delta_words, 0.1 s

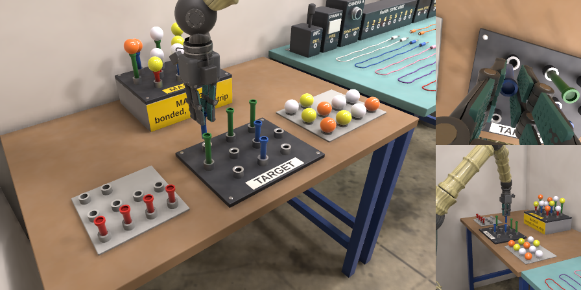R -53 395 722, -1 100 0, 83 1 56, 17. Camera 514, -2 56 83, 100 4 0

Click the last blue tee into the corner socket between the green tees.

R right 6 down 6 away 6 tipaway 0 close 17
